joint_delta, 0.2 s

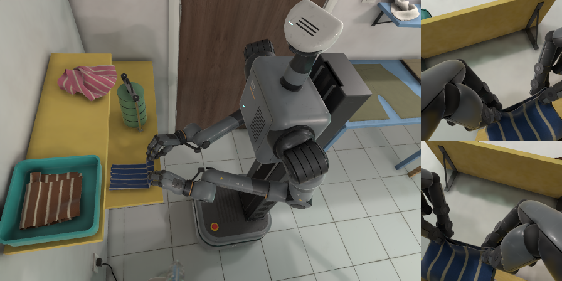R joints -26 9 -32 109 11 13 -1, 474 -47 84, 73 46 -50, 57 0 82, 0, tips 16 37 124, 24 51 125, 6 47 125, -14 43 56. L joints -28 4 -32 109 7 12 -1, 474 37 84, 74 -44 -51, -58 -1 -82, 0, tips 15 -39 124, 24 -50 125, 6 -50 125, -14 -43 56. Torso joints 667. Base. Camera 456 503 1026, -21 -53 -82, -97 18 14

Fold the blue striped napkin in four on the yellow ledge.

R508478515521498421508500t504531485i499482492m500486491r500500500 L510479513519499425510500t506468484i498517493m500515491r500500500 B500500500
